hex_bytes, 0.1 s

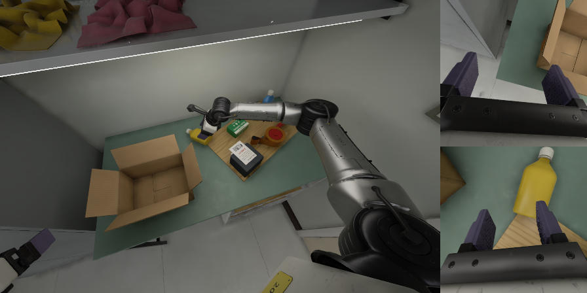R -81 556 433, -49 86 9, 9 -5 99, 60. L -465 415 -25, -30 74 60, 90 0 45, 94. Base. Camera 698, 0 85 53, 100 0 0

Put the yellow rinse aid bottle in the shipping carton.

83686D8927D670D8D3000800800800800800800000800800800
